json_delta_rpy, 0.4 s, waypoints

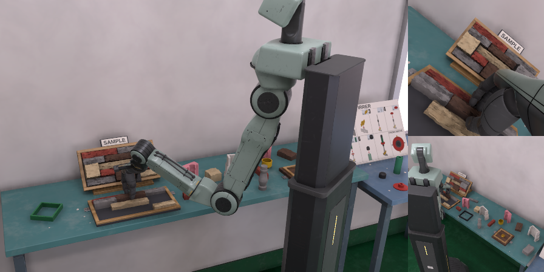R 612 108 848, 0 0 -100, 86 -50 0, 22, tips 20 35 148, 31 76 150, 8 76 149, -14 51 67. Base. Camera -587 1273 1802, 54 -74 -39, -80 -59 2

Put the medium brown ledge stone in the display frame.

{"arm": {"position": {"x": 0.0, "y": 0.1, "z": -1.0}, "grip": 0.08, "thumb": {"thumb_x": 0.0, "thumb_y": -1.0, "thumb_z": 0.0}, "index": {"index_x": -0.1, "index_y": 0.0, "index_z": -0.9}, "middle": {"middle_x": 0.9, "middle_y": 0.1, "middle_z": 0.1}, "ring": {"ring_x": 0.0, "ring_y": 0.0, "ring_z": -0.1}}}
